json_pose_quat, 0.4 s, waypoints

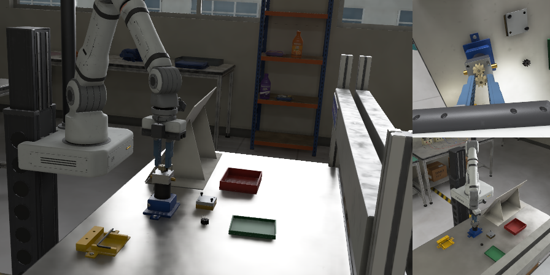R 422 -309 942, 1 0 -100, 98 -18 1, 20. Base. Camera 761 -1538 1349, -17 95 -25, 98 19 5
{"arm": {"position": [0.422, -0.309, 0.942], "rotation": [0.004, 0.768, 0.640, 0.002], "gripper": 0.020}, "base": [0.000, 0.000, 0.000]}

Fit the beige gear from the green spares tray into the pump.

{"arm": {"position": [0.422, -0.308, 0.932], "rotation": [0.004, 0.765, 0.644, -0.001], "gripper": 0.000}}
